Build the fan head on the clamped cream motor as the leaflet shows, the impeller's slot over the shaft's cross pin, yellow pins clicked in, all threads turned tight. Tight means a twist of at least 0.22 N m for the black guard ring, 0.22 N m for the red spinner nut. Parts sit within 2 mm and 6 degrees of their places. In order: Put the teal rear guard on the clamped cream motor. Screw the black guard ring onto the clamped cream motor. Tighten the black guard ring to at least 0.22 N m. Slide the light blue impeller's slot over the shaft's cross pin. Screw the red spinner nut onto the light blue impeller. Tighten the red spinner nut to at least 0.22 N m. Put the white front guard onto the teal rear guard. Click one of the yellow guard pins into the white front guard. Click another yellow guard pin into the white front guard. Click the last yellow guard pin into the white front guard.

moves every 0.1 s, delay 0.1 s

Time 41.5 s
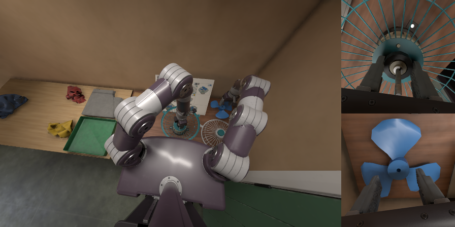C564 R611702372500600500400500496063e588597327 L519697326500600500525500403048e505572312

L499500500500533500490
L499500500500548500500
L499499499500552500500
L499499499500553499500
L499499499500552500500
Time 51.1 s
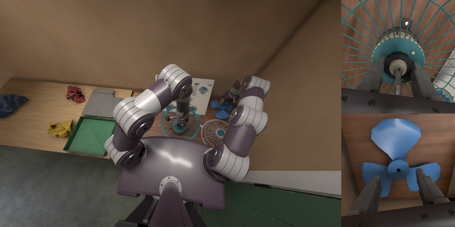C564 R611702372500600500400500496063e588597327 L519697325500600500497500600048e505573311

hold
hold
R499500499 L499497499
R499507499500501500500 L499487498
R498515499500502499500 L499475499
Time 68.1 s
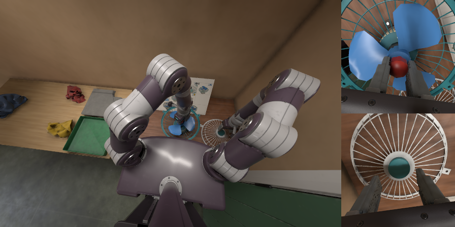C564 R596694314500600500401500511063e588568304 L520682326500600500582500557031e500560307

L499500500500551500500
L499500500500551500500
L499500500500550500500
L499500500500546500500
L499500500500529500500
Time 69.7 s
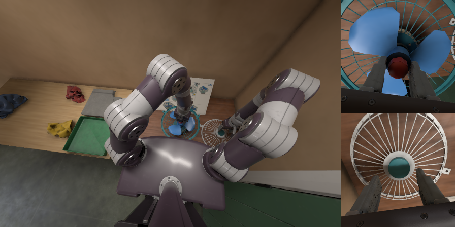C564 R596694314500600500401500511063e587568304 L519682326500600500593500464042e500561307

L499501499500481500500
L499500499501463500500
L499499499501451500500
L499499499500447500500
L499499499500447500500
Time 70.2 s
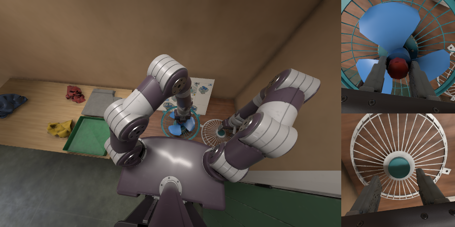C564 R595694314500600500401500511063e587568304 L520683326500600500597500526042e500561306

L499499499501447500500
L499499499501447500500
L499499499500447500500
L499499500500447500500
L499500500500447500500
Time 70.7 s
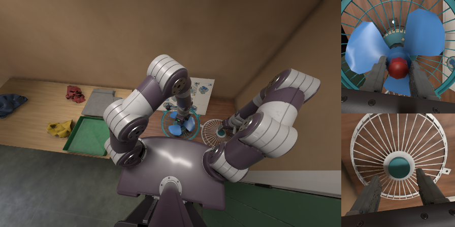C564 R595694314500600500401500511063e587568304 L520683326499600500528500596042e500561306

L499500499500447500500
L498499499501447500500
L499499499501447500500
L499499499500447499500
L499499499500446499500
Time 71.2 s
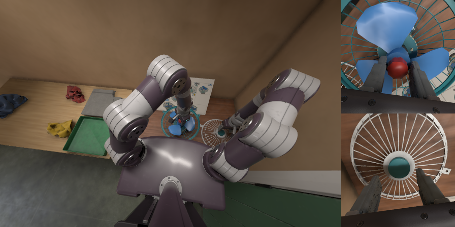C564 R595694314500600500401500511063e587568304 L520683326499600501432499574042e500561306

L499499499500447500500
L499500499500448500500
L499500499500447500500
L498499499500447500500
L499499499501447500500
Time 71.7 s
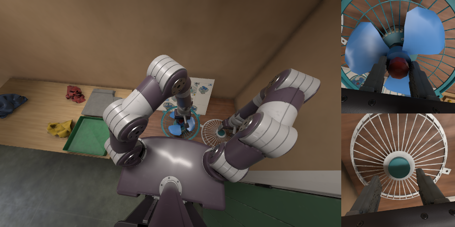C564 R595694314500600500401500511063e587568304 L519683326499600500405499469042e499561306

L499499499501447500500
L499499499500448499500
L499499499500447499500
L499499499501447500500
L499499499501447500500
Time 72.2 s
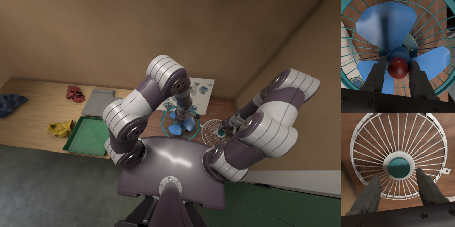C564 R596694314500600500401500511063e587568304 L519683326500600500467500406042e499561306

L499499499500447500500
L499499500500459500500
L499500500500481500500
hold
L499499499
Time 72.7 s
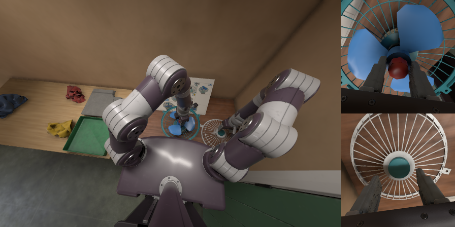C564 R596694314500600500401500511063e587568304 L519683326499600500535500406042e499561306

L499499499501501500460
L499499499501501500460
L499499499500500500460
hold
L499499499500513500500
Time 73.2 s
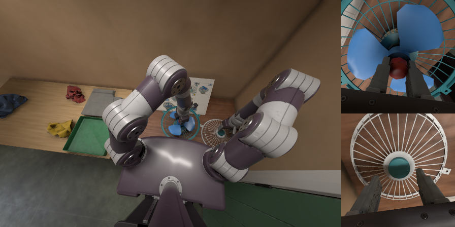C564 R595694314500600500401500511063e587568304 L519683326499600500534501406031e499561306

L499499499500535500500
L499499499500549500500
L499499499499553500500
L499499499499553500500
L499499500499553500500
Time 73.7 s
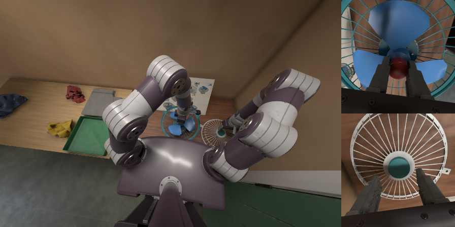C564 R596694314500600500401500511063e587568304 L520683326500600501459501409031e500561306

L499499500499553500500
L499499500499553500500
L499499500499554500500
L499499500500554501500
L499499500500553501500
